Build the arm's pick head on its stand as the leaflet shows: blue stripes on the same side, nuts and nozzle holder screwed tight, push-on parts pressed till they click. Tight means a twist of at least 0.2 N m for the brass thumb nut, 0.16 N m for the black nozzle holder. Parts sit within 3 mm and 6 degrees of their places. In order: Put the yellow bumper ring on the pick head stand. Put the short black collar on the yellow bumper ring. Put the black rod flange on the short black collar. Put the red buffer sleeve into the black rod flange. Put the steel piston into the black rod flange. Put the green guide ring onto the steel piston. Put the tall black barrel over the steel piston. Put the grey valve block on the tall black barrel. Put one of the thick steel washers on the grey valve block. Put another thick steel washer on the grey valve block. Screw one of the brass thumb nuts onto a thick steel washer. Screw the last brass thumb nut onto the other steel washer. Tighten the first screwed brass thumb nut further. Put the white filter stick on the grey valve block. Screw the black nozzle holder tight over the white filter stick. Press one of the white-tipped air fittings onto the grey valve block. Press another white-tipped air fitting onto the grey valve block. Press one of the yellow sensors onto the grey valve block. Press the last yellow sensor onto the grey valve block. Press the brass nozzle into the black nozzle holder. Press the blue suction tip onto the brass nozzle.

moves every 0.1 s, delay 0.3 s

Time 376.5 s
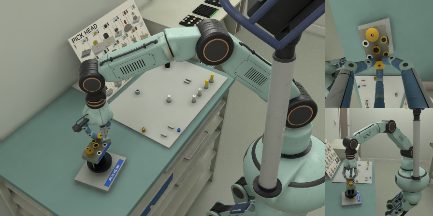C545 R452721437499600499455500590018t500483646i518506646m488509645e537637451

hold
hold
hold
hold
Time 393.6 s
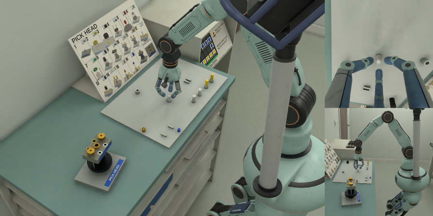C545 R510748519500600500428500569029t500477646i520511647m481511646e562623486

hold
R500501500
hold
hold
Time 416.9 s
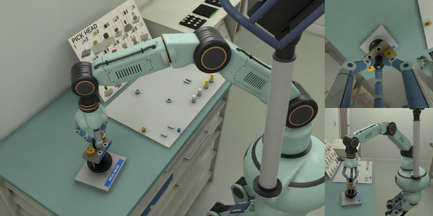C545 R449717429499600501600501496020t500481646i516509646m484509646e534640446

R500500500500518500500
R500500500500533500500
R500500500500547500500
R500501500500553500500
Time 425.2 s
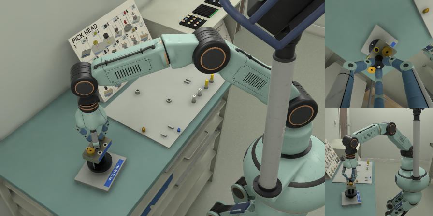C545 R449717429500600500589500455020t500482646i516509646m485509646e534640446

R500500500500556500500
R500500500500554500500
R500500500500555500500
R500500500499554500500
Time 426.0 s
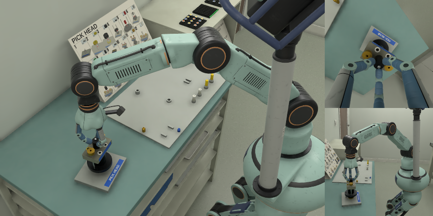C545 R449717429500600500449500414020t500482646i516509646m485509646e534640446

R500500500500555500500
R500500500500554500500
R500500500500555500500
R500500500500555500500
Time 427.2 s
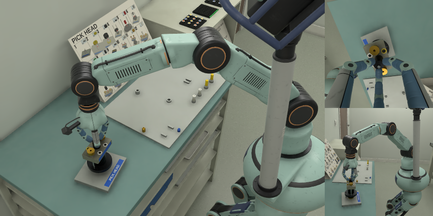C545 R449717429500600500478500597020t500482646i516509646m484509646e534640446

R500500500500554500500
R500500500500555500500
R500500500500551500500
R500500500500532500500
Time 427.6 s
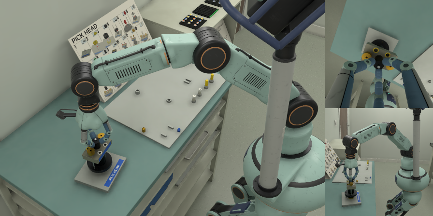C545 R449717429500600500556500583020t500482646i516509646m484509646e534640446

R500500500500511500500
hold
hold
R500500500500499500500t500504499i495498498m505497498
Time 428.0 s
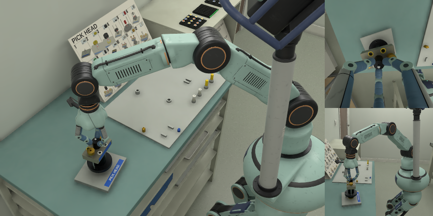C545 R449717429500600500593500537020t500482646i516509646m484509646e534640446

R500500500500497500500t500501500i499500500m501500500
R500499500500489500500t500498500i502501500m498501500
R500499500500479500500t500497500i503502500m497502500
R500499500500465500500
R500499500500453500500
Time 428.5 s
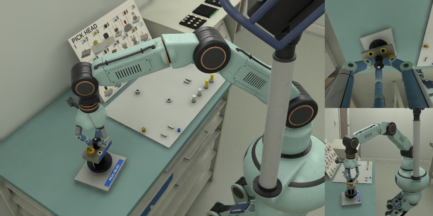C545 R449717429499600500591500541022t500481647i516510646m483509647e534640446

R500499500500449500500t500499500i501500500
R500500500500447500500
R500500500500447501500i501500500
R500500500500448501500t500499500
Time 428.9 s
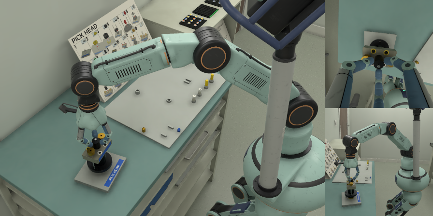C545 R449717429500600500555500584028t500478647i519512646m481511647e534640446

R500499500500447500500
R500500500500448500500
R500501500500447500500
R500500500500447500500
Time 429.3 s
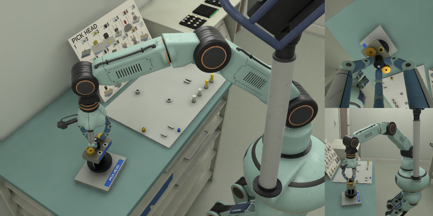C545 R449717429499600500487500599029t500477647i520511646m481511647e535640446

R500500500500447500500
R500500500500448500500
R500500500500448500500
R500500500500447500500
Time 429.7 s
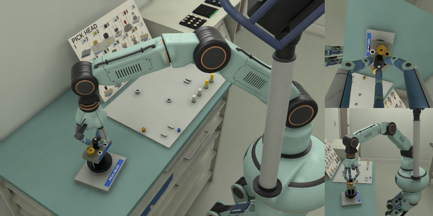C545 R449717429500600499414500552030t500477647i520511646m481511647e534640447

R500500500500448500500
R500500500500447501500
R500500500500447501500
R500500500501447500500
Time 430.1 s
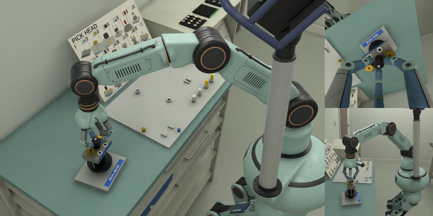C545 R449717429500600499403500475030t500477647i520511646m481511647e534640446

R500500500501447500500
R500500500500447500500
R500500500500447500500
R500500500500448500500
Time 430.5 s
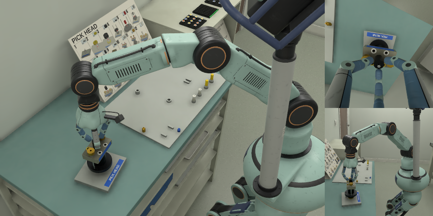C545 R449717429500600500450500413030t500477647i520511646m481511647e534640446

R500500500500448500500
R500500500500447500500
R500501500500447500500
R500501500500447501500
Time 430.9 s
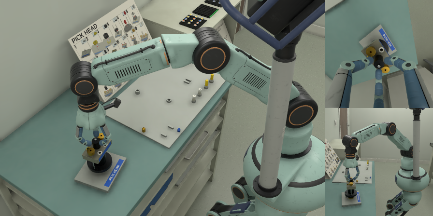C545 R449717429500600500526500404030t500477647i520511646m481511647e534640446

R500502500500447501500
R500501500500450500500
R500501500500468500500
hold
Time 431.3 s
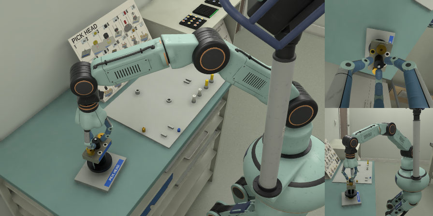C545 R449717429500600500582500443030t500477647i520511646m481511647e534640446

hold
R500499500500500500500
hold
Rt500506500i496498500m505498500
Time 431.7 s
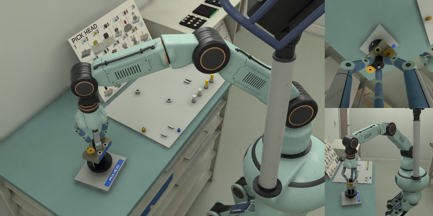C545 R449718429500600500599500487030t500477647i520511646m481511647e534640446

hold
Rt500506500i496498500m505497500
Rt500501499i496498500m500499499
Rt500504498i497498498m504497497
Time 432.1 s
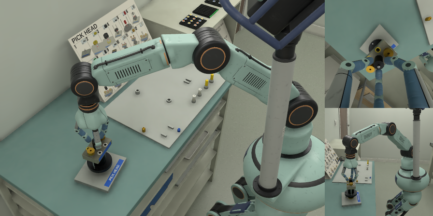C545 R449717429500600500599500487025t500480647i518511646m483510647e534640446

Rt500507496i493496496m509495495
R500500500500504500500t500508497
R500500500500522500500
R500500500500541500500
R500500500500550500500i492496496m508494496
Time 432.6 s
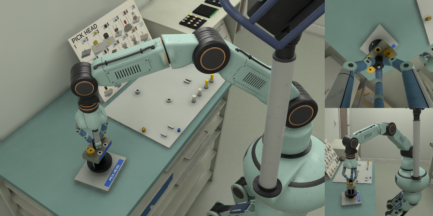C545 R449717429500600500599500485021t500482646i516509646m484510646e534640446

R500500500500553500500t500508497i491495496m509493496
R500500500500552500500t500509496i490495495m510492495
R500500500500553500500i489495495m511492495
R500500500500552499500
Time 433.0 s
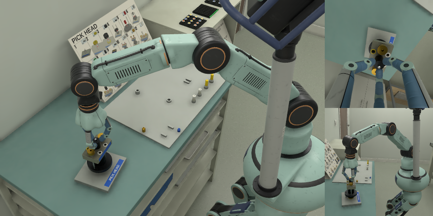C545 R449718429500600500567500426021t500482647i516509646m485510646e534640446

R500500500500552499500
R500500500500552500500
R500500500500552500500
R500500500500552500500
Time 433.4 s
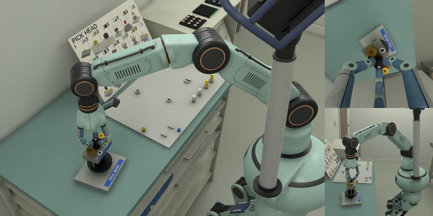C545 R449718429500600500494500400020t500482647i516509646m485510647e534641446

R500500500500552500500
R500500500499553500500
R500500500499553500500
R500500500500552500500
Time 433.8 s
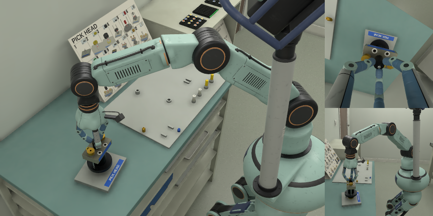C545 R449718429500600500426500433020t500482647i516509646m485510647e534640446

R500500500500553500500
R500500500500553500500
R500500500500552500500
R500500500500552500500m510491494
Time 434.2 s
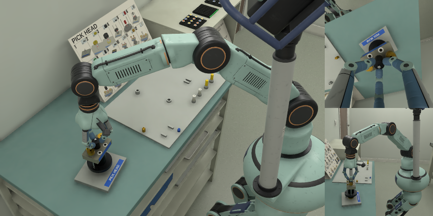C545 R449718429500600500400500507020t500482647i516509646m485510647e534640446

R500500500499553500500
R499500500499552500500
R500500500500552500500
R500500500500552500500
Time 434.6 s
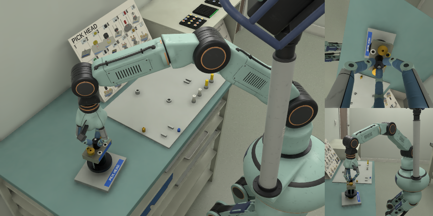C545 R449718429500600500434500575020t500482647i516509646m485509647e534640446

R500500500500552500500
R500500500500553500500
R500500500500548500500
R500500500500530500500
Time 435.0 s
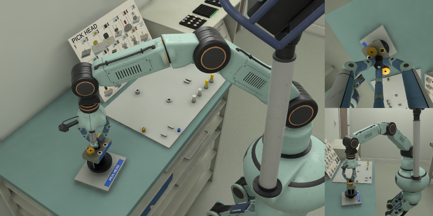C545 R449718429499600500497500600020t500482647i516509646m485509647e534640446

hold
hold
R500500500500500500500
hold
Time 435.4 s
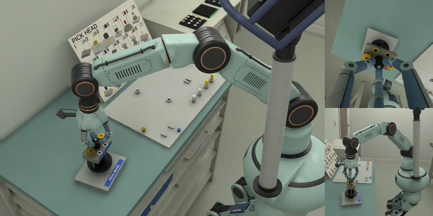C545 R449718429499600500551500586020t500482647i516509646m485509646e534640446

Rt500507497i492496496m508494496
R500500500500499500500t500502499i497499499m503498499
R500500500500497500500t500499500i501501500m499500500
R500499500500489500500t500497500i503502500m497501500
R500499500500479500500t500497500i503502500m497502500
R500499500500464500500
R500499500500452500500t500498500i501500500
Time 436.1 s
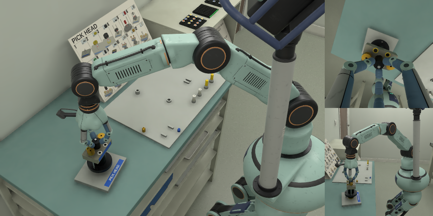C545 R449718429500600500548500588023t500481647i517510646m483510647e534640446

R500499500500447501500
R500499500500447501500m499500500
R500500500500446500500
R500500500500446500500
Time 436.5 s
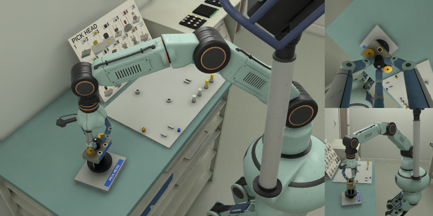C545 R449717429500600500491500600029t500478647i520511646m481511647e534640446

R500500500500445500500
R500500500500446500500
R500501500500446500500
R499501500501446500500
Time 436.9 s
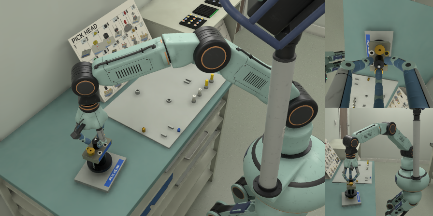C545 R449717429499600500428500569030t500477647i520511646m480511647e534640447

R500501501501446500500
R500502500500450500500
R500501500500468500500
hold
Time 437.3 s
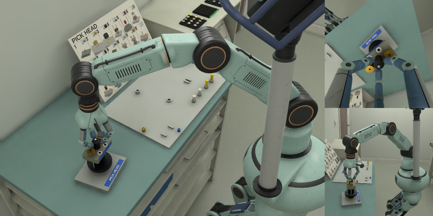C545 R449717429500600500400500495030t500477647i520511646m480511647e534640446

hold
R500500500500500500500
hold
hold
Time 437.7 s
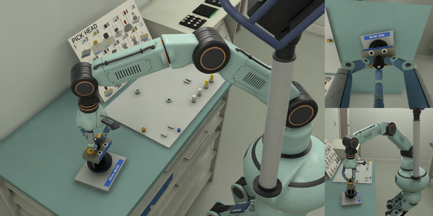C545 R449718429500600500414500449030t500477647i520511646m480511647e534640446

Rt500505500i496498501m505497500
hold
Rt500506500i496498500m505497500
Rt500502499i498499499m502499499
Rt500504497i494496496m506496496
Rt500508496i489494494m511494494
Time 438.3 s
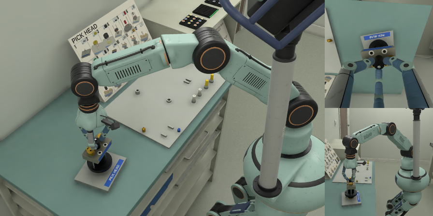C545 R449718429500600500414500449023t500481647i517510647m483509648e534640446

R500500500500503500500t500509496i489494494m512494494
R500499500500520500500m511494495
R500499500500538500500
R500500500500546500500
R500499500499548500500
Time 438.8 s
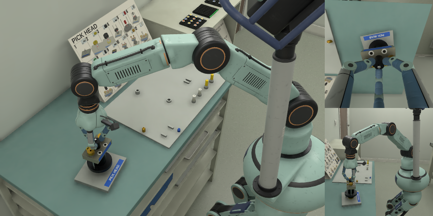C545 R449718429500600500408500461020t500482646i516509646m485509646e534640446

R500499500499549500500
R500500500500548500500
R500499500500548500500
R500499500500548500500
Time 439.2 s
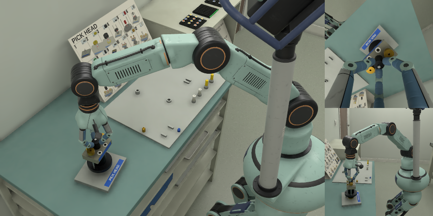C545 R449718429500600499405500531020t500482646i517509646m485509646e534640447

R500500500500545500500
R500499500500540500500
R500499500500535500500
R500500500500531500500i489495495m510493495
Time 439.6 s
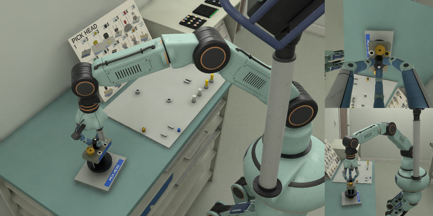C545 R449718429500600500447500585020t500482646i516509646m485509646e534640446

R500499500500528500500
R500499500500528500500i488497495m508491495
R500500500500527500500
R500500500500526500500i486499495m507489495
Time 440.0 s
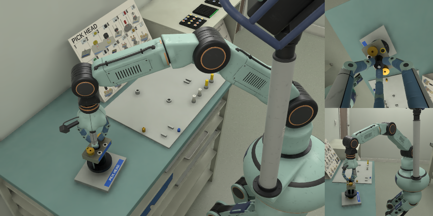C545 R449718429500600500493500600021t500482646i518507646m486510646e534640446

R500500500500517500500
Ri485501495m506487495
hold
Ri485503495m506485494
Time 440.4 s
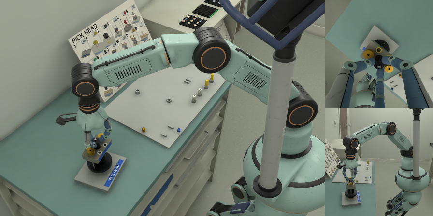C545 R449718429499600500525500597021t500482646i518506646m486512647e534640446

Rt500506498i491499497m507492496
Rt500502499i496501499m502496499
Rt500499500i501501500m499500500
Rt500497500i502502500m497501500
R500500500t500497500i502502500m497501500
hold
Ri501501500m497501500
Ri500503500m497499500
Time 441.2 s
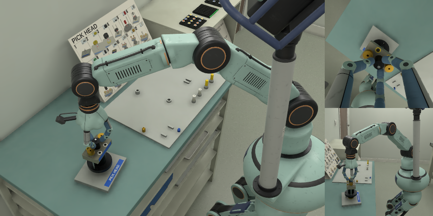C545 R449718429500600500527500596026t500479647i520506646m484513647e534640446

R500500500500501500500i500503500m498498500
R500500500500506500500t500499500i499503500
R500500500500510500500m499499500
R500500500500507500500
Ri500501500
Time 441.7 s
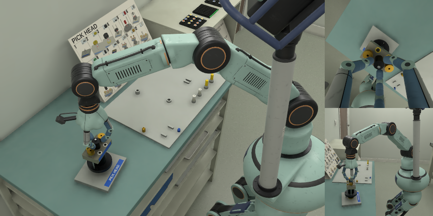C545 R449718429500600500529500596029t500478647i520509646m481513647e534640446

hold
hold
hold
Rt500505500i496498500m505497500
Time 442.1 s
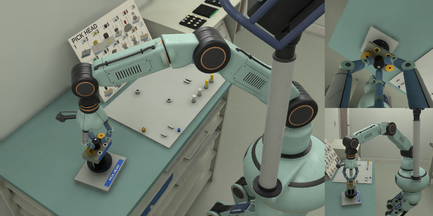C545 R449718429500600500537500593030t500477647i520511646m480512647e534640446

hold
Rt500505500i496498500m505497500
Rt500500499i496498500m504497500
Rt500506497i492495496m509494495
Rt500514494i484491491m517490490
Rt500519490i478487485m523487484
Rt500518491m522487485
R500499500500502500500
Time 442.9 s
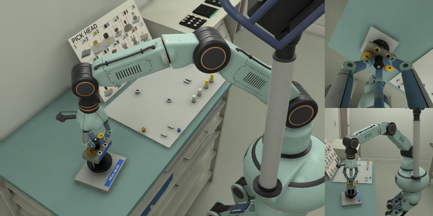C545 R449718429500600500537500593020t500482646i516509646m485509647e534640446

R500499500500504500500
R500499500500505500500
R500499500500506500500
R500499500500506500500
R499499500500505500500
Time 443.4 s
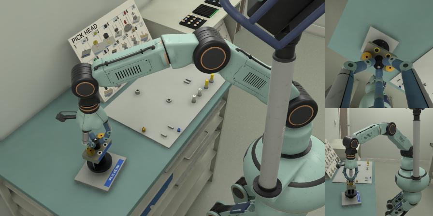C545 R449718429500600500539500592019t500482646i516508646m486509646e534640446

R499499500500506500500i477490486m520485486
R500499500500506500500
R500499500500506500500
R500499500500506500500
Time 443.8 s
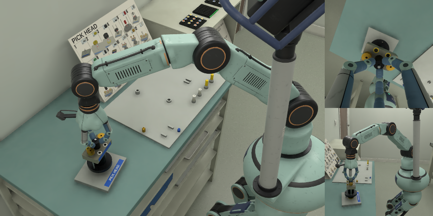C545 R449718429500600500548500588019t500482646i517507646m487510646e534640446

R500499500500506500500i476491486m518483486
R500499500500506500500
R500499501500506500500i475493486m517482487
R500499501500506500500
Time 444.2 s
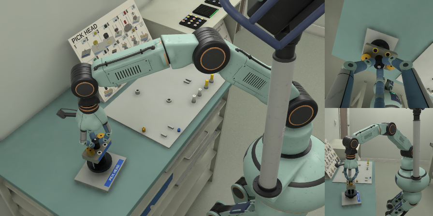C545 R449718429500600500555500584019t500482646i518507646m488511646e534640446

R500499500500506500500
R500499500500507500500i474494486m516482487
R500499500500506500500
R500499500500506500500t501517492i473494486m515481487
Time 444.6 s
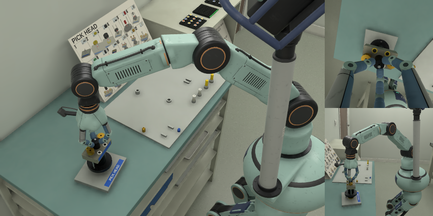C545 R449718429500600500561500579019t500482646i518506646m488511646e534640446

R500499500500507500500
R500499500500507500500
R500499500500506500500t501517491i473495485m515480487
R500499501500507500500
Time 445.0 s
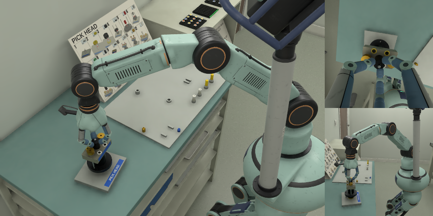C545 R449718429500600500568500573019t500482646i518507646m488511646e534640446

hold
R500499500500503500500t501517492i472496486m514479487
R500499500
hold
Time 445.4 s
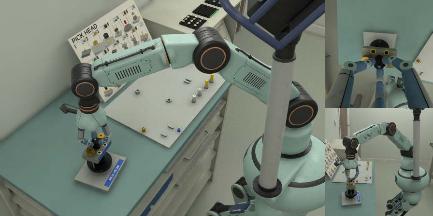C545 R449718429500600500574500567019t500482646i518507646m488510646e534640446

hold
Rt501517491i472497485m514478487
hold
R500498501t501517491i471497485m513478487
Rt501517492m513477487
Rt501517492i471498485
Rt501517491
Rt501517491
